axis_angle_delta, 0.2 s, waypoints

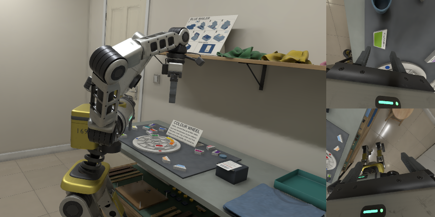R 283 -190 450, 0 0 -100, 0 -100 0, 110. L 0 606 67, 0 0 -100, 80 60 0, 56. Base. Camera 268 -1121 598, -1 98 -20, 100 3 9

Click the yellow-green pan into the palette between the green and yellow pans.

right position: 0.0 0.0 0.0
left position: -2.0 1.2 -1.3; rotation: -0.01 -0.01 1.00 8.7
base: 0.0 0.0 0.0
